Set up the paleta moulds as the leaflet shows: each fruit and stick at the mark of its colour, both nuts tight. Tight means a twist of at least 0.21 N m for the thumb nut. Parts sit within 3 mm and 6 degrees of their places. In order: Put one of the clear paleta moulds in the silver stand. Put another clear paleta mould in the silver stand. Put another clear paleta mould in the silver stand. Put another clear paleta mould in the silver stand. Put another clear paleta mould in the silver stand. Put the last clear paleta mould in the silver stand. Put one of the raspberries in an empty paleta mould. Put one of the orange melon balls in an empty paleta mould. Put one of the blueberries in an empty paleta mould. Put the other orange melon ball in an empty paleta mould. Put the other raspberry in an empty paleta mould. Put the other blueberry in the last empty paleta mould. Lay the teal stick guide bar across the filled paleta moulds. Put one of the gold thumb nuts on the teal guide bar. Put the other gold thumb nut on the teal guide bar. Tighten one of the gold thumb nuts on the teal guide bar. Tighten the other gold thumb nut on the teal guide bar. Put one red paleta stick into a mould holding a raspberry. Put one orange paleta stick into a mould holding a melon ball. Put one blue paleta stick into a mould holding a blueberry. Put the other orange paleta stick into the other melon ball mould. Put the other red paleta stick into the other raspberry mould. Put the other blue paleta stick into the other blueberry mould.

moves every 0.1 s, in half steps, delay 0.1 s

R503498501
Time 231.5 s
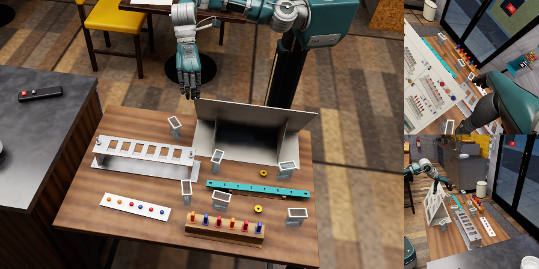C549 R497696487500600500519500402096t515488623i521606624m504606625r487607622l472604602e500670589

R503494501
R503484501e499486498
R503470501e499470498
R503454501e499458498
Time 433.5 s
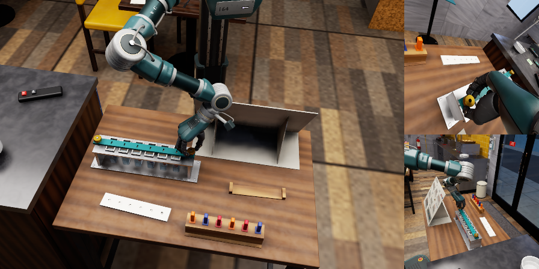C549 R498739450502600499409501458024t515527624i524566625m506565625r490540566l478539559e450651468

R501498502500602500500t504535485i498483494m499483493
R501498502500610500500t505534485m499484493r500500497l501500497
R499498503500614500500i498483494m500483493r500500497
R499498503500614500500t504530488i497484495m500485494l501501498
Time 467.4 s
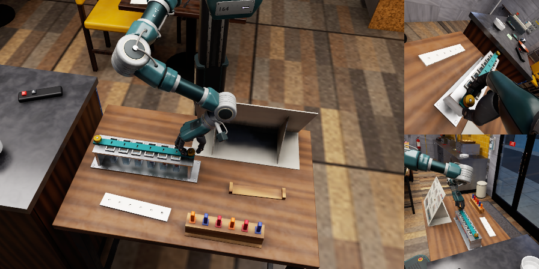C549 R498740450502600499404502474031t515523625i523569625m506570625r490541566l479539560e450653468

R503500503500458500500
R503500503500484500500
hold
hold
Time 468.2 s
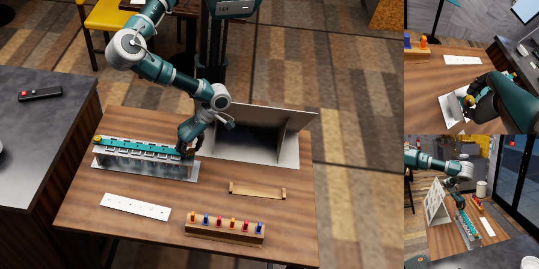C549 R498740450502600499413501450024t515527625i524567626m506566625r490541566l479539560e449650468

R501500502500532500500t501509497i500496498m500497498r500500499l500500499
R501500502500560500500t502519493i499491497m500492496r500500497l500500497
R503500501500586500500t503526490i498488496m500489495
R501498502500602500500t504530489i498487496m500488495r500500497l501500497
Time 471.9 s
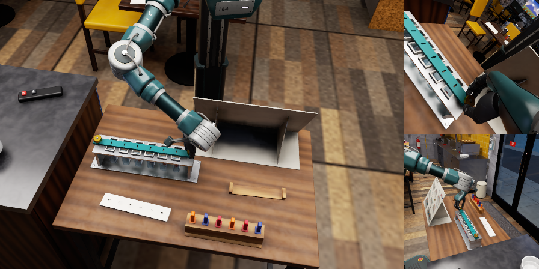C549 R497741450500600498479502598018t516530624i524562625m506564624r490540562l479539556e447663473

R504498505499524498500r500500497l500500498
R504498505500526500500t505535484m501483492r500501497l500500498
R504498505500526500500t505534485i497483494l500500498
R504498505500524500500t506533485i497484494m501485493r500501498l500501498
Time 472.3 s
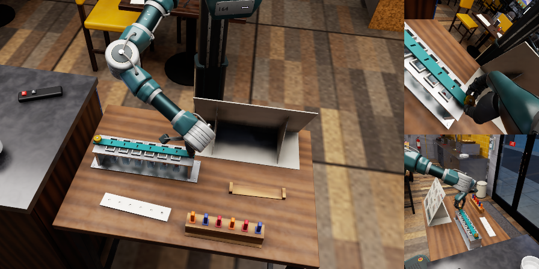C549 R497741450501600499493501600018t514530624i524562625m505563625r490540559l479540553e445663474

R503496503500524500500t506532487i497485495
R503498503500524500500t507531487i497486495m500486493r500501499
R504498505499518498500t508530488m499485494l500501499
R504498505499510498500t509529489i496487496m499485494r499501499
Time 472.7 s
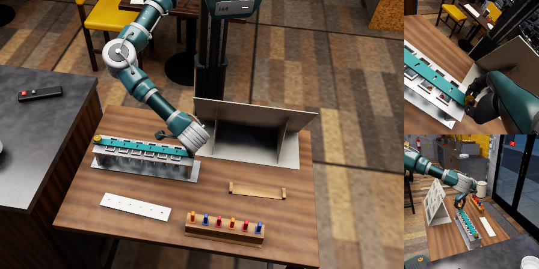C549 R497740450500600499510501600018t512530624i525562625m506565625r490541557l478541552e443664476

Rt510528489r499501499
Ri497488496m500486494
Rt511528489
R505498502500504500500t511527490m499487495r500501500
R503498503500512500500t511527490
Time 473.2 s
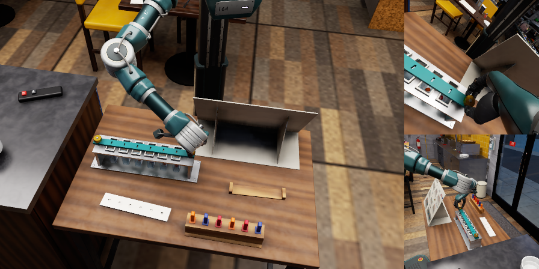C549 R497740450501600499514501599018t513529624i525562625m507564625r490543556l478542551e442664477

R503498503500516500500
R503498503498518501500
R503498503498516501500
Rt512527489m500487494
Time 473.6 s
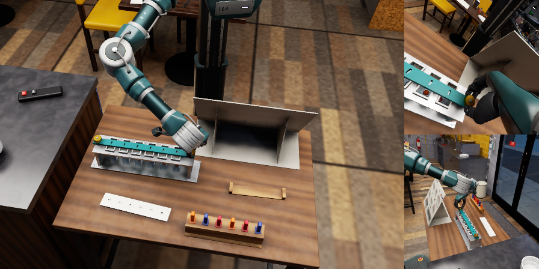C549 R497740450500600498524502597018t513529624i525561625m506564625r490543556l478542551e440664478

hold
hold
R503498503500510500500t511528489i496487495m499486494
R503498503500516500500t511529489
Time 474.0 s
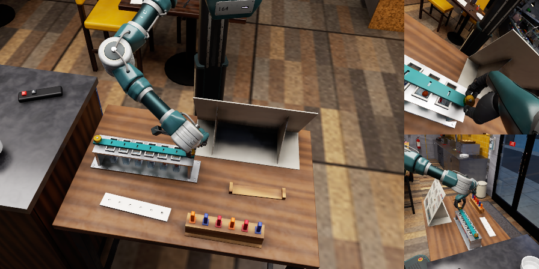C549 R497740450500600499526501596019t514529624i524562625m506564625r490543556l478542551e440664478

R503498503500514500500
Rt512530488i497486494
hold
Rt502527488m500485493
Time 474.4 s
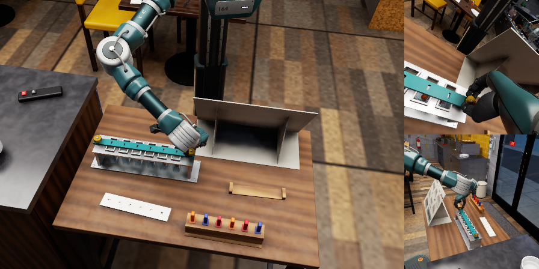C549 R496740450500600499532501595010t527537622i522560624m505563625r490543556l478542551e439664479

R502498499500500500500t491517492i499488496m500486494
Rt490507497
Ri499489496m500488495
Rt491509496i499488496m500488495
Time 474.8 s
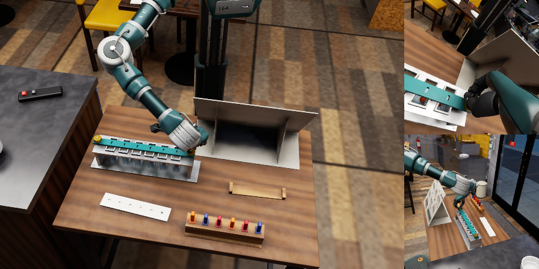C549 R497741452500600500531500595000t528552617i522557624m505558624r490543556l478542551e439664479

Rt494509497
R504496492497498499500t493503499i500492497m500492496r500499501l500500501
R505496490496494499500t492486505i501504500m501503500r500498503l501497503
R505496490496474499500t490471507i501514501m501512501r500497507l501498505
R505496490497450499500t489466508i500515502m501514502r500498508l501498507
R507496491497434499500t487462507i500511501m500511501
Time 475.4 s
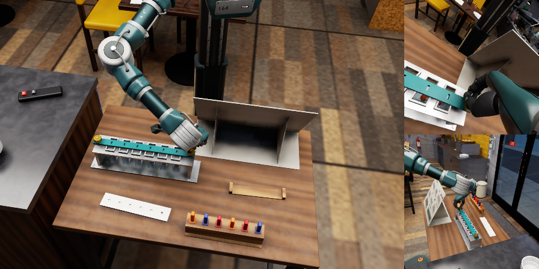C549 R496740451500600499520501598002t529548617i523566625m506566625r490540561l479539555e441664477

R509500490497432499500t485460506m500504500l500500503
R509504497501450502500t483473502r500500501
Rt495500501r500500501l500500501
Rt501511500i500499500
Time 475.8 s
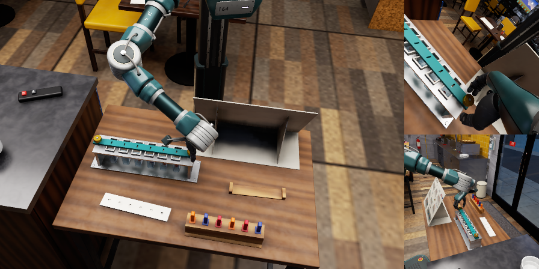C549 R498741449501600499481501598050t512507624i523573625m506573625r490540565l478539559e448664473

Rt504513500
hold
hold
Rt500503500i500495500m500496500
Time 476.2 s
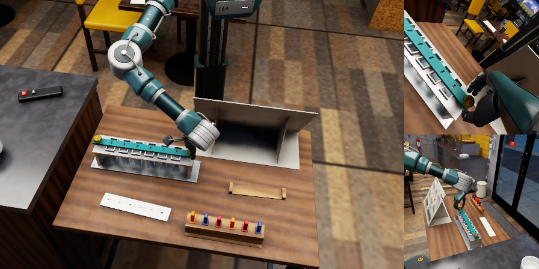C549 R497740450500600499481502598037t515520624i523572625m506573625r490540566l478539560e447664473

Rt500508500i500490500m500490500
Rt500511500i500489500m500489500
R499498504499502498500t500510500i500494500m500495500
Rt500501500i500497499m500499500
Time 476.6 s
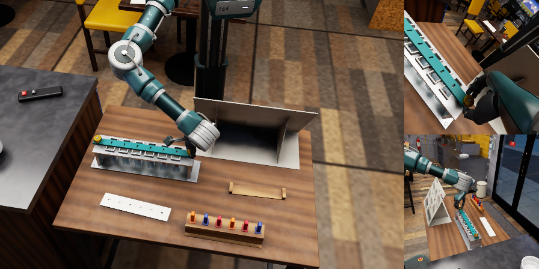C549 R497740450500600499481501598023t515527625i524565626m506565625r490540566l478539560e447664473

R501500502500504500500t502515495i499491497m500493497r500500499l501500499
R503500501501506502500t504529489i498485495m499487494r500500497l501500497
R503500501500508500500t505535485i497482493m499484492
R501498502500514500500t505534485i497481493m499484492r500500497l501500497
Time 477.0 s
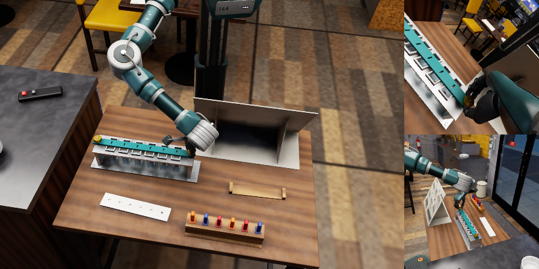C549 R497740450501600499484501599019t514529624i524563626m506564625r490540564l479539558e447664474

R501498504500522500500t506535484i496479492m499482492r500500497l501501497
R501498504500526500500t507535485
R501498504500524500500t508533486i496480493m500484493r500500497l500500498
R501498504500524500500t508532487i497481493m501486494r500501497l500500498
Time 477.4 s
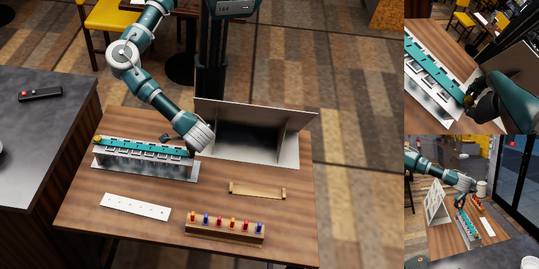C549 R497740450501600499499501600018t511530624i524563626m505562625r490540561l479540555e444664475

R501498504500524500500t509530488i497483494m500487494l500500498
R501498504498524501500t510527490i497485495m500488495r500501498l500501498
R501498504498520501500t511525491i497486495r500501498
R501498504500514500500t511523492i497487495m500489495l500501499
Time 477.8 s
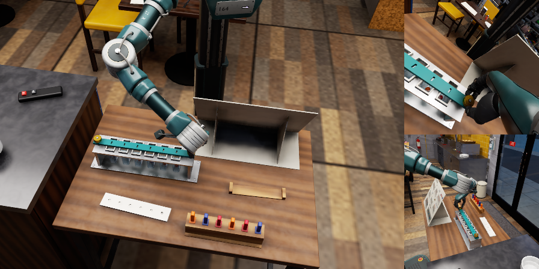C549 R497740450500600499513501599018t510529624i525562626m506563625r490541558l479540552e442664477

Rt510523493i496488496m499489496r500501499l500501499
Rt509522493i497489496m499490496r499501499
Rr499501499
Rt508523492i497489496r500501499l500501500
R503498501500508500500t508525491i497488496m499488495
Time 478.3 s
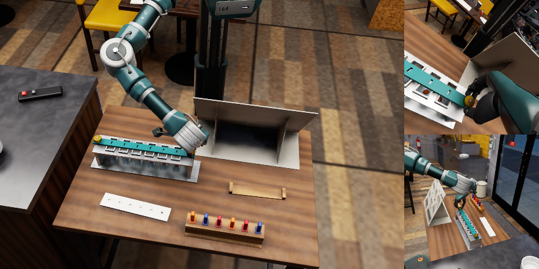C549 R497740450500600499519501598019t514528624i525561625m506563625r490542556l478541551e441664477

R503498501500516500500t508527490i497487495
R503498503497520499500t508528490i497486495m500487494
R503498503497522499500m500486494
R503498503500522500500t509528489
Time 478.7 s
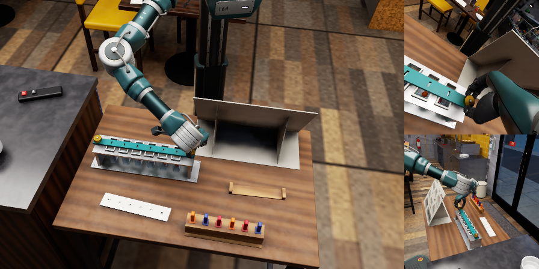C549 R497740450501600498528501596018t514529624i525561625m506563625r490543556l478542551e439664479

R503498501500522500500
R504498501500516500500t511527490
R504498501500512500500
R503498501500500500500
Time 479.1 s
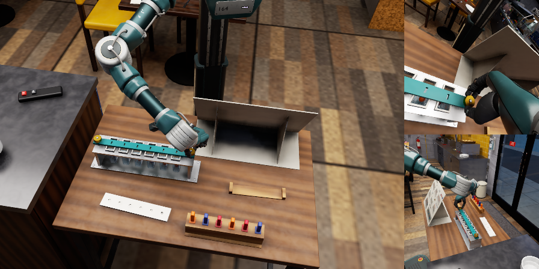C549 R497740450501600499539501592018t512529624i525561625m506564625r490543556l478542551e437665480

hold
hold
hold
Rt513527490
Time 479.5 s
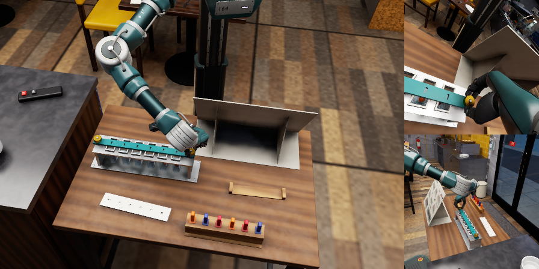C549 R497740450501600499538501592018t512529624i525561625m506564625r490543556l478542551e438664480

hold
R503500501498506501500t513526491i497488496m499487494
R503500501498514501500
R503500501500514500500t513525491
R503500501500510500500
Rt503523492m500486494
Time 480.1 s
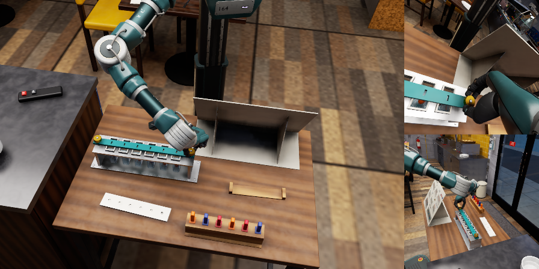C549 R496740450500600499544500590013t524533623i524559625m505563625r490543556l478542551e436665481

R508498497t494517493i497488495m500485493
R503500501500500500500t490508497i498492497m501490496
hold
hold
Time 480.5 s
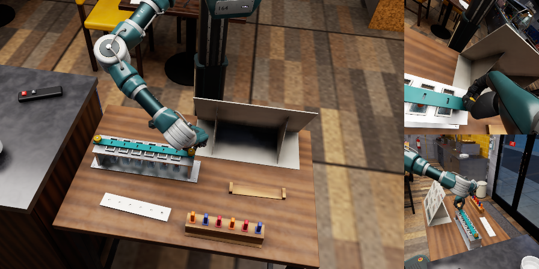C549 R496741452500600500545500589000t527545619i522555624m506560624r490543556l478542551e436665481

Rt491510497i499491497m499488496
hold
R506498494t492507497i499493497m500490496r500500501
R507498489496500499500t490496501i500502500m501498498r500500503l501498503
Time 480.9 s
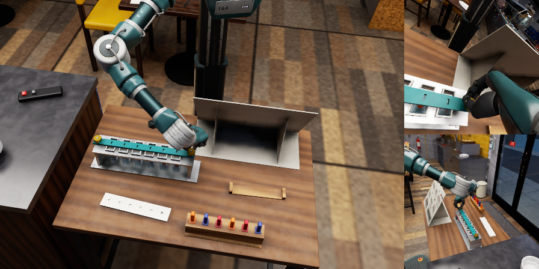C549 R496740452500600500545500589000t527546620i523554624m505560625r490543556l478542551e436665481

R507496489t491482504i501513502m501507500r500498508l501498506
R507496489t490477505i501515502m500509501r500499506l501498507
R507482489t488473505i501513501m500509501
R507458489497498499500t483471506i500505500m500504501r500500502l500499503
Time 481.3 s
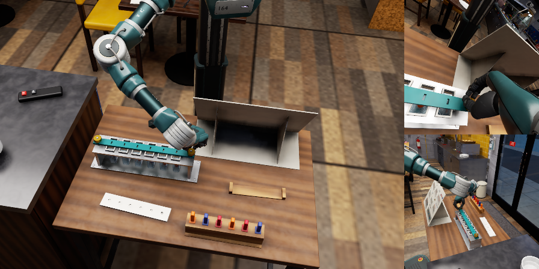C549 R496740452500600500545500589009t528543620i524567626m506567625r490541563l479540557e436664481

R507442489t481474504m500501500r500500502
R503440501500500500500t494495500i500499500
R498452507t502505500r500499501
R498474507t504508500r500499501
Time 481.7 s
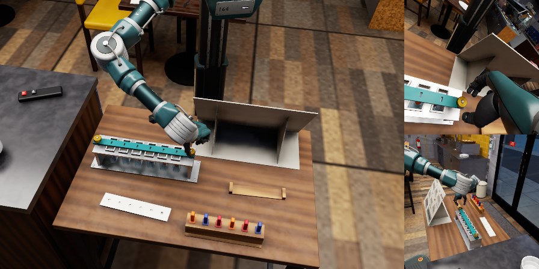C549 R498731449501600498545501590039t511516625i524570626m506570625r490541565l479539559e434661480

Rt503506500
hold
hold
B501504499
